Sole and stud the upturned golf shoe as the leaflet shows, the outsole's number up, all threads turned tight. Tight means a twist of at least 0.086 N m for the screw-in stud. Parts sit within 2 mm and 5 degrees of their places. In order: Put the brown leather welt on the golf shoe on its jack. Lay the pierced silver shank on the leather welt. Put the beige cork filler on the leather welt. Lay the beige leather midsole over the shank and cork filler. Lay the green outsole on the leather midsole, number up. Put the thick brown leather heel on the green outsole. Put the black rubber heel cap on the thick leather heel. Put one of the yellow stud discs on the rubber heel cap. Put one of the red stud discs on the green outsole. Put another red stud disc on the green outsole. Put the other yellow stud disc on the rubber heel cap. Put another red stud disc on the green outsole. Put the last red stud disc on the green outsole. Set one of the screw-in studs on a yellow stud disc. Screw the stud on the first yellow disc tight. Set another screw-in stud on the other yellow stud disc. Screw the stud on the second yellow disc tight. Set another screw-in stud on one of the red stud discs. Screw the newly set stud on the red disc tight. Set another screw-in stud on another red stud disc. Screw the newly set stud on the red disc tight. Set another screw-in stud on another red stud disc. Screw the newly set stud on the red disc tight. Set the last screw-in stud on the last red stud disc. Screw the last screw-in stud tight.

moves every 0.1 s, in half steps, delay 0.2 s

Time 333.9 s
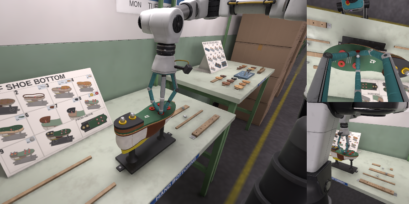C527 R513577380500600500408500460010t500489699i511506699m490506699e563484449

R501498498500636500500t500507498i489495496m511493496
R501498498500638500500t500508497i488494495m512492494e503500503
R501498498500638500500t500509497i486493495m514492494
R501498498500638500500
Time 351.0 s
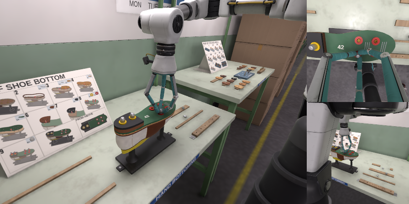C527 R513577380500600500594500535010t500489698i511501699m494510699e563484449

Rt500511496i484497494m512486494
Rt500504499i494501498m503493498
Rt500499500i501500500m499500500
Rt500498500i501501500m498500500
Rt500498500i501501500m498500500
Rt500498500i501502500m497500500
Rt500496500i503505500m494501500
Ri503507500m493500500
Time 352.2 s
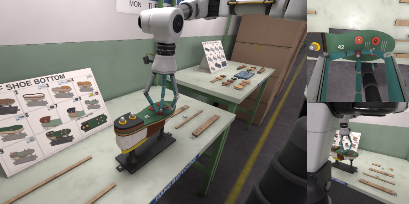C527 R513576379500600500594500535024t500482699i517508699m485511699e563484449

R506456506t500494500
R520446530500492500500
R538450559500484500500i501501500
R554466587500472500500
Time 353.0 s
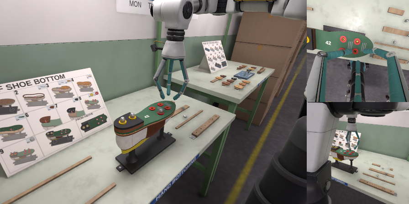C527 R522567395499600500587501550037t500475699i522512699m479513699e576479460

R569508611503446499500e622498550
R568520608502444501500
R566530608502442501500
R563546603501442498500
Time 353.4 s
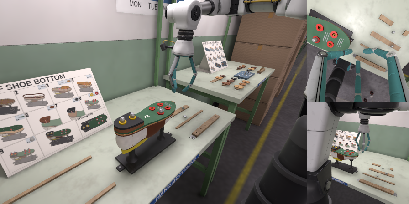C527 R535569417499600500564500577037t500475699i522512699m479513699e602479473

R559564595501442498500
R551584582501444498500
R543600569502446501500e561528507
R533612553502450501500
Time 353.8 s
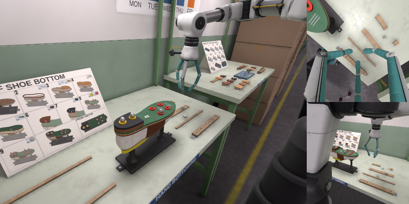C527 R545579435500600500535500594037t500475699i522512699m479513699e620484477

R525618540502454501500
R517620526500460500500
R511614516500466500500
R506594506502478501500
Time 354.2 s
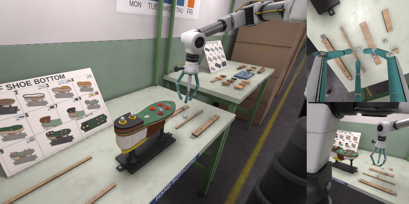C527 R549596442500600500510500599037t500475699i522512699m478513699e623488477

R504572501
R503542499
hold
hold
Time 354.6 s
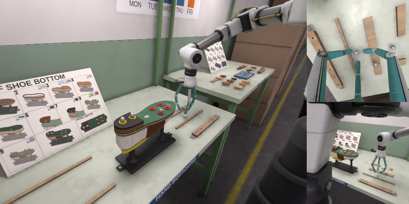C527 R550612444500600500498500600037t500475699i522512699m478513699e621495476

hold
hold
R506512496t500505500i496498500m504497500e499498497
R510526495e497504497
R510538495t500505500m504497500e495510496
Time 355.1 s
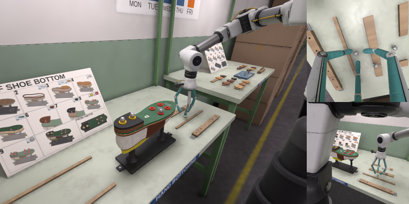C527 R551614444500600501498499600037t500475699i522512699m478513699e620496476

R507538498i498499499m503498499e495518496
R503526497t500505498i493496498m507496498e496510499
Rt500501500i499499500m502499500e498504499
Rt500499500i501500501m499501501
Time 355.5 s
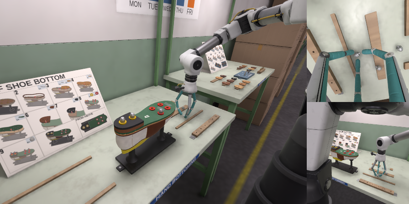C527 R552620444500600500498500600027t500481699i518510699m483510699e619497476

Rt500499501i501501501m499500501
Rt500503501i495497501m503498501
Rt500509501i492496501
Rt500504500i497498500m504498500
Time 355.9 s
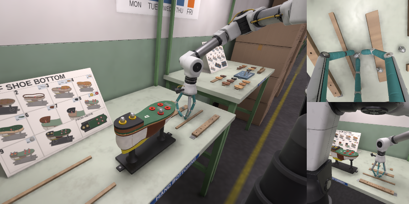C527 R552621444500600501498499600023t500482699i516509699m485509699e618498475

Ri498499499
Rt500504497i493496496m509495496
Rt500505498
Rt500506498i493496498
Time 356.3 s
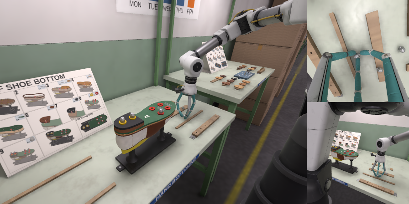C527 R552621444500600500498500600016t500485700i512507700m487507700e618498475

Rm506495498
Rt500505499i499498500m502495499
Rt500504499i500498500m501495500
hold
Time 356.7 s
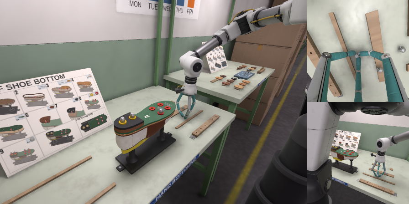C527 R552621444500600500498500600012t500485699i509506699m491508698e618498475

R501498498500504500500m501494499
R501496498500518500500
R501496498500538500500
R501496498500556500500
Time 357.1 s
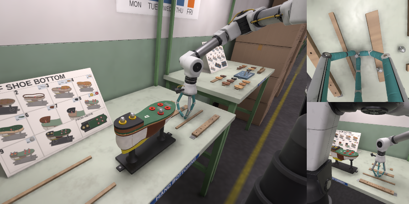C527 R552621444500600500499500600012t500485699i509506699m490507699e618498475

R503496497500566500500
R503498497500564500500
R501500496500552500500t500504499i500498500m501496499
R501500498500534500500t500501500i500499500m500499500
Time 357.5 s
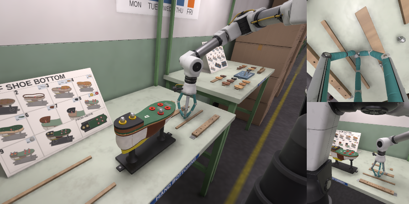C527 R552621444500600500526500597012t500485699i509506699m490507699e619499475

Rt500499500i501500500m499500500
R501498498t500498500i501501500m499501500
Rt500498500i502501500m498501500
Rt500497500i503502500m498501500
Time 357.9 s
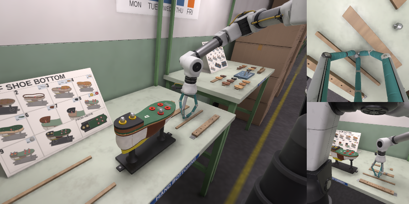C527 R552621444500600500548500587014t500484700i510506699m489507699e620500475

Rt500494500i507504500m494503500
Rt500493500
Rt500494500i505502500m495502500
Rt500496500
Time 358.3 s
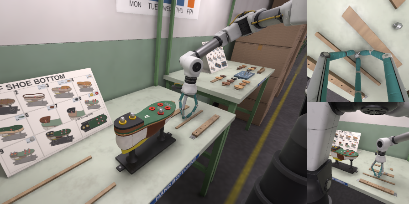C527 R552621444500600500549500587021t500481699i513508699m487509699e619500475

R501496496t500498500
R501486496t500501500i499499500m501499500
R501476496t500506498i494496498m506496498
R501470498t500506499i493496498m507496498
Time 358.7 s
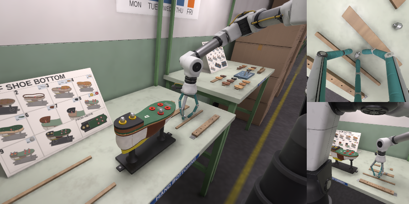C527 R552621444500600500548500588032t500474699i518510699m482511699e620499475

R501472498t500499501i502501501m498501501
R501480498t500499502
R501488498t500499501
hold
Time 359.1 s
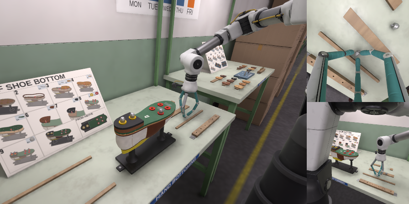C527 R552617444500600500548500588021t500479699i513507698m487508698e621498476

Ri501501500
hold
R501496496500498500500t500498500i502502500m498501500
R501492496500488500500t500496500i503502500m496502500
R501486496500474500500i503502500
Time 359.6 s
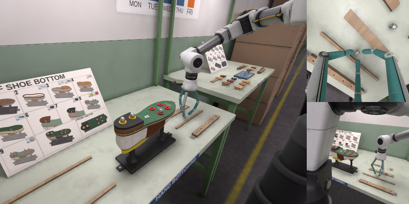C527 R552616444500600500548500588030t500478700i519511700m482510700e621498476

R501482496500456500500
R501480496502442501500e501482503
R500480494502432501500e501484503
R499480491500428500500e501484503
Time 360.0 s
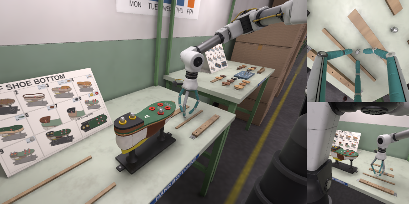C527 R552615444500600500537500593037t500474700i522513700m478512700e622497476

R500484487500426500500
R501488485500426500500
R501498485500428500500
R500506487500434500500
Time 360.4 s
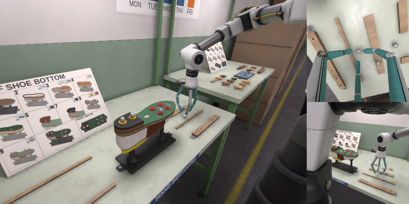C527 R552612443500600500497500600038t500474700i522513700m478512700e621494476

R501512492500444500500
R502514494500458500500
R501508496500476500500
hold
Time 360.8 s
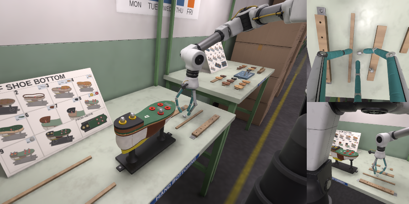C527 R552612441500600500458500591038t500474700i522513700m478512700e620494476

hold
R501498498
hold
R503498499500496500500t500503500i497498500m503498500
R503502499500484500500t500505500i495497500m505497500
R504506499500468500500t500501500i499499500m502499500
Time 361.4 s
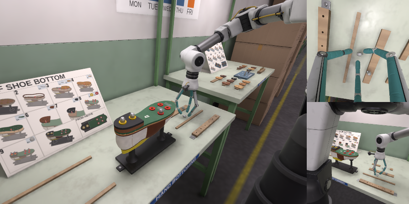C527 R552614441500600500449500586038t500474700i522513700m478512700e620495476

R506510502502452501500t500506499i493496498m507496498
R507512504502444501500t500502500i499499500m501500500e500498500
R507514504500448500500e496500499
R506516502500460500500
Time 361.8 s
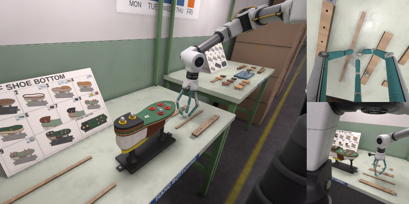C527 R552615442500600500436500577029t500478699i518511699m482510699e620495476

R503522499
R503526499500490500500t500503500i497499500m503498500
R503522497t500509500i495497500m505497500
Rt500506500
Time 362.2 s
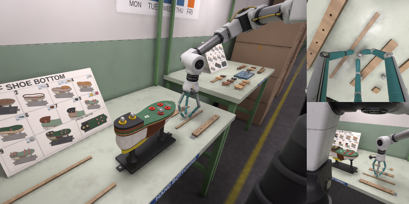C527 R553618443499600500419500558026t500480700i517510700m483510700e619495476

R498512499502500501500t500504501i495497500m505497500
Rt500504501i495497500m505497500
Ri496498500m501499500
Rt500505500i500500499
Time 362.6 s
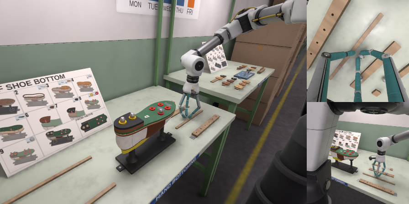C527 R554619442501600499418501557016t500485699i512507700m488507700e618496476

Rt500506500i500501499m500501499
hold
hold
Rt500501500i499500500m502499500
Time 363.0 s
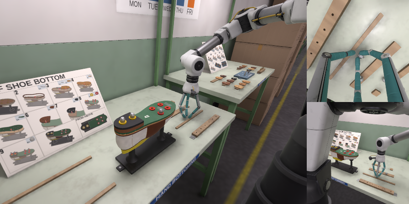C527 R554619442501600499418501557015t500485700i511506699m488506700e618496476

Rt500505498i494497498m507496498
Rt500506498i493496498m508496498
Rm507497497
hold
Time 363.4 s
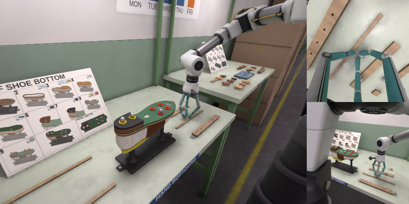C527 R554619442501600499418501557014t500484699i511506699m489506700e618496476

R503504499t500502500i494500499m507501499
Rt500501500m507501499
Rt500501500i493501499
Rt500501500i493500499
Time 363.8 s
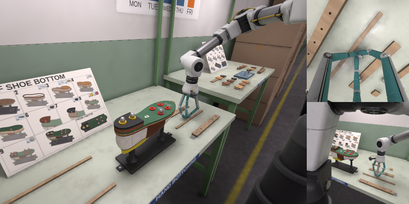C527 R553620442500600500418500557006t500492698i510501698m490501698e618496476

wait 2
R503496499m508501499
R503488499
R501476498m508500499
R501466498t500501500i492500498
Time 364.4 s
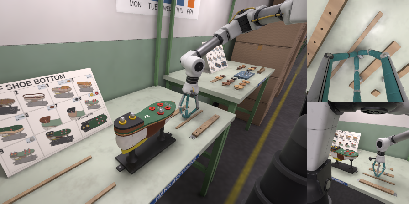C527 R553620443500600500418500557005t500493698i510501699m490501698e618496476

R501470498t500502500i495499499m504498499
hold
Rt500498501i502503501m497502501
hold
